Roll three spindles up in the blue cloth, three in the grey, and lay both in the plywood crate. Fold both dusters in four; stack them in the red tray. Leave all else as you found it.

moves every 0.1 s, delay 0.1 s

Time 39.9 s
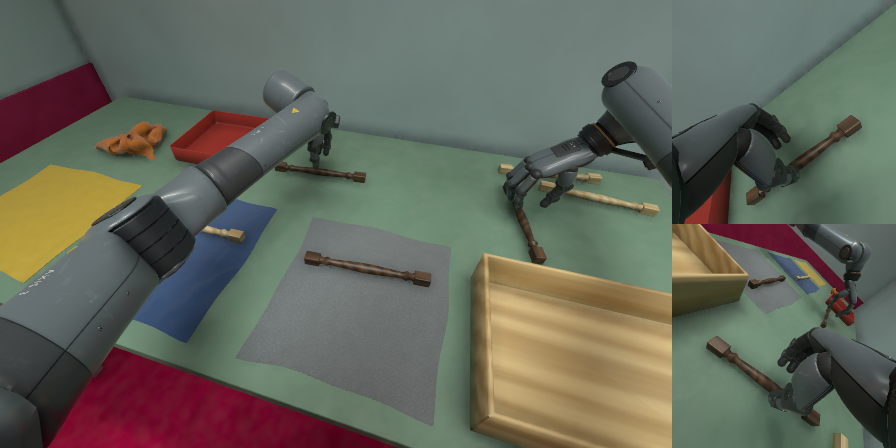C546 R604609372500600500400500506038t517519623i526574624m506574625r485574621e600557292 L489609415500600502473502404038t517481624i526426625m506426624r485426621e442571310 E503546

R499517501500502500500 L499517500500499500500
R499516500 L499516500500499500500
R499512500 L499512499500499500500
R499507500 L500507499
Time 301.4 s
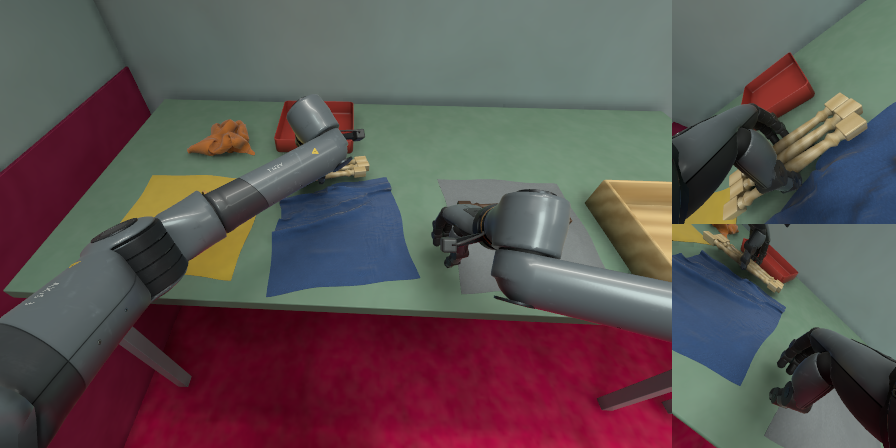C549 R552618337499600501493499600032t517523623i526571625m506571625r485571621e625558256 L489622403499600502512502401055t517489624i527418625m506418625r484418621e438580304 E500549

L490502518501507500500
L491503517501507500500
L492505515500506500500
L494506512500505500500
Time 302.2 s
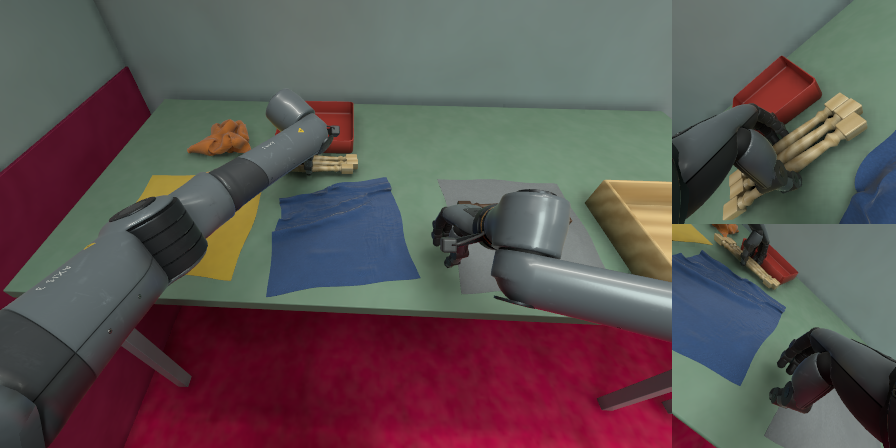C549 R552618337499600501493499600032t517523623i526571625m506571625r485571621e625558256 L483626415500600501495501400055t517489624i527418625m506418625r484418621e446574307 E500549

hold
hold
hold
hold
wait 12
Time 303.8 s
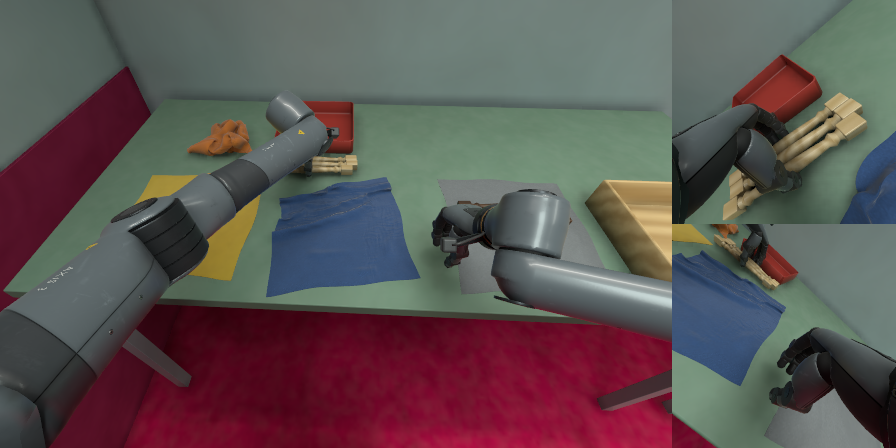C549 R552618337499600501493499600032t517523623i526571625m506571625r485571621e625558256 L483627415500600501495501400055t517489624i527418625m506418625r484418621e446574307 E500549

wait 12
L500500500
L500501500
L500501500
L500501500
L500502500
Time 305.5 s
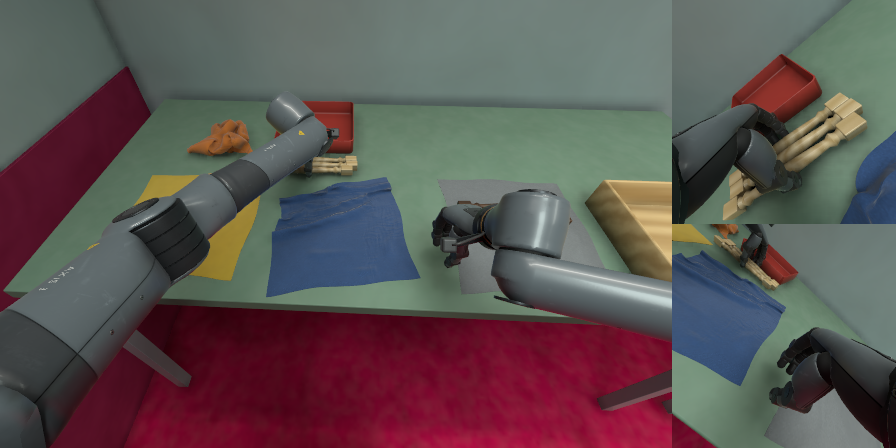C549 R552618337499600501493499600032t517523623i526571625m506571625r485571621e625558256 L483627415500600501495501400055t517489624i527418625m506418625r484418621e446574307 E500549

L500502499
L500502499
hold
L500502500
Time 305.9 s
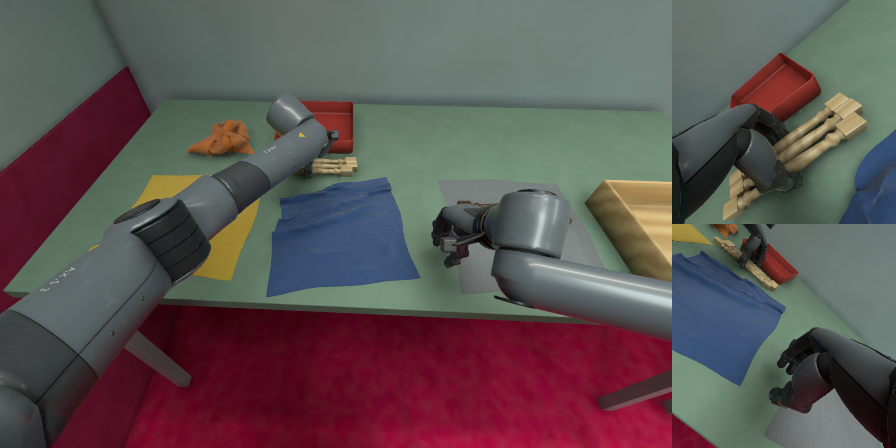C549 R552618337499600501493499600032t517523623i526571625m506571625r485571621e625558256 L483628415500600501495501400055t517489624i527418625m506418625r484418621e447575306 E500549

L500502500
L500502500
L500500500
hold
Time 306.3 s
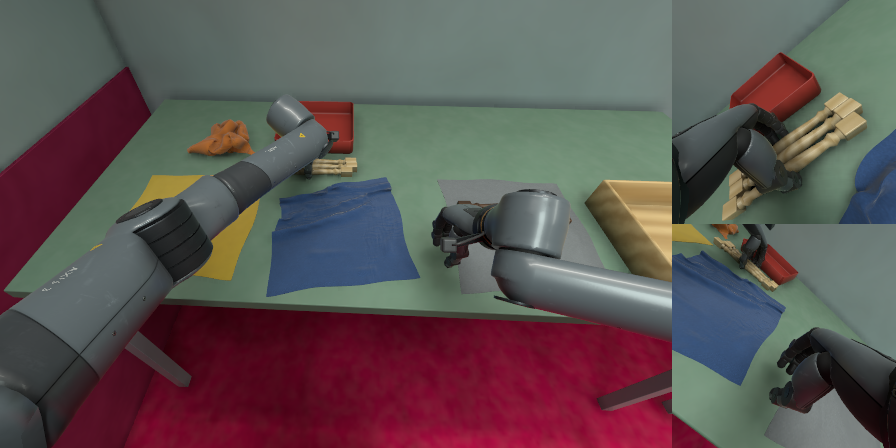C549 R552618337499600501493499600032t517523623i526571625m506571625r485571621e625558256 L483628416500600501495501400055t517489624i527418625m506418625r484418621e447574307 E500549

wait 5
Lt501490500i500505500m500503500r500501500
Lt500498500i500501500m500501500
Lt500501500i500499500m500499500r500499500
Lt500501500i500499500m500498500r500498500
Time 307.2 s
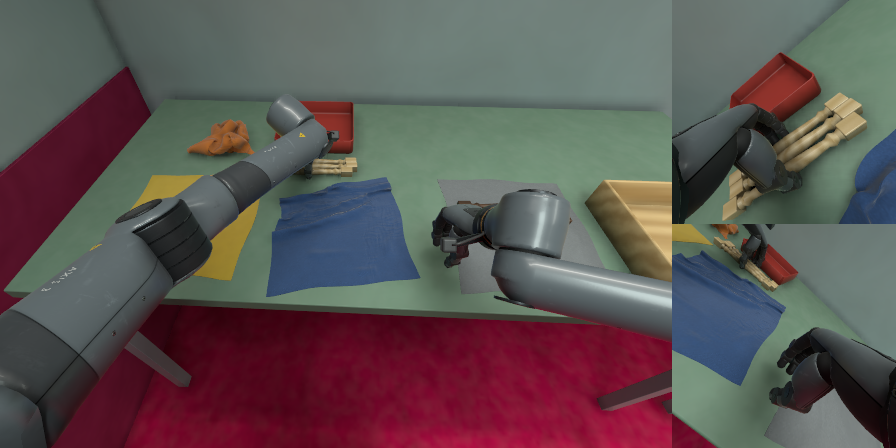C549 R552618337499600501493499600032t517523623i526571625m506571625r485571621e625558256 L483628415500600501495501400056t517490624i527417625m506417625r484418621e447574307 E500549

Lt500502500i500498500m500498500r500497500
Lt500502500i500497500m500497500r500497500
Lt500504500i500496500m500496500r500496500
Lt500503500
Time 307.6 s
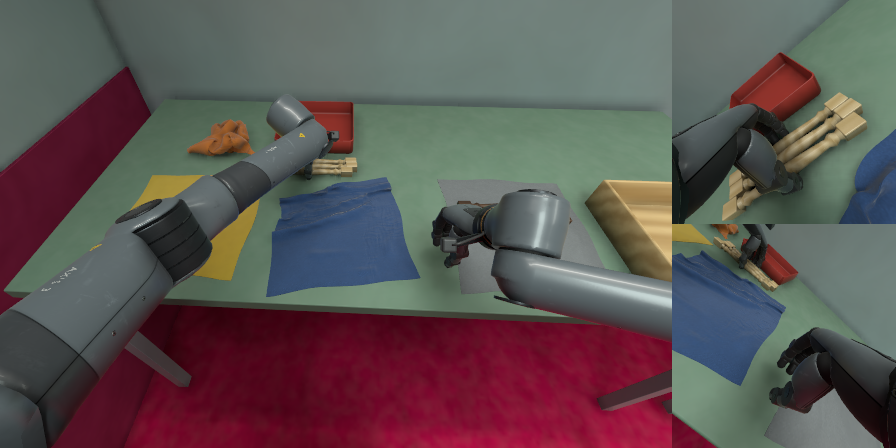C549 R552618337499600501493499600032t517523623i526571625m506571625r485571621e625558256 L483628415500600501495501400061t516492624i527415625m506415625r484415621e447575307 E500549

hold
Lr500499500
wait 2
L500493500t500499500
L500487500
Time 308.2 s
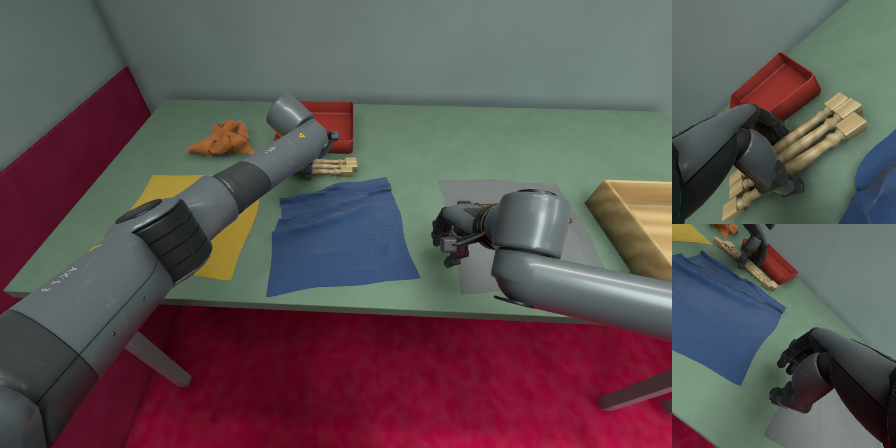C549 R552618337499600501493499600032t517523623i526571625m506571625r485571621e625558256 L483628415500600501495501400067t516495624i527412625m506412625r484412621e447575307 E500549

L500483500
L499483500
L499489500
hold
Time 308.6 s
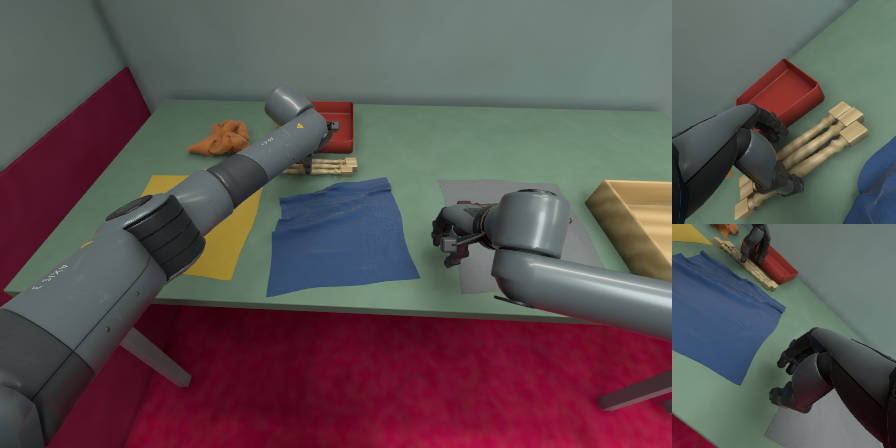C549 R552618337499600501493499600032t517523623i526571625m506571625r485571621e625558256 L482622416500600501495501400066t516495624i527412625m506412625r484412621e445573307 E500549

hold
L500498496t500499500i500502500m500503500r500502500
R499500500 L500495491t500493500i499507500m500508500r501508500
R496500500 L498491483t500490500i499511500m500512500r501511500
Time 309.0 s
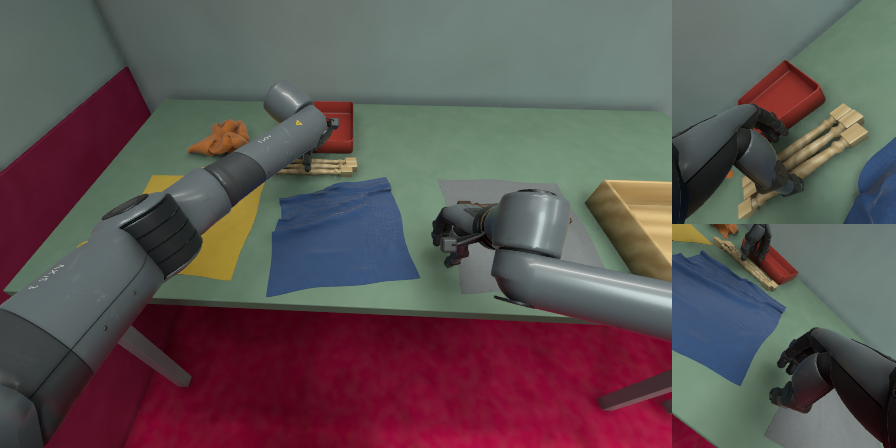C549 R552618337499600501493499600032t517523623i526571625m506571625r485571621e625558256 L483621415500600501495501400065t516494624i527412625m506413625r484413621e443573307 E500549

R494499500 L496489474t500490500i499511500m500512500r501511499
R493499500 L495489467500499500500t500490500i499510500m500505500r500505499
R491500500 L495491462500498500500t500492500m500505500r500505500
R490500500500499500500 L496494459499498500500t500499499i500502499m500502499r500504500e468513484
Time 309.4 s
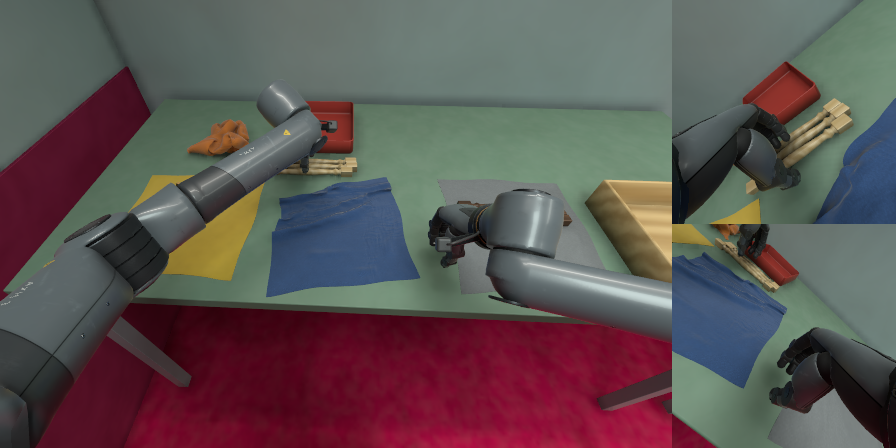C549 R550618337499600500493499600032t517523623i526571625m506571625r485571621e625560257 L482617404500600502496502400041t516483624i526425625m506426625r485425621e431579303 E500549

R489500500 L496497458499498500500t501495499i500505499m500505499
R488500500 L496499458499498500500t501500500i500501500m500501500
R488500500 L495499458498498500500t501495499i500503500m500501500
R488500500 L495499458498498500500t500499500i500498500
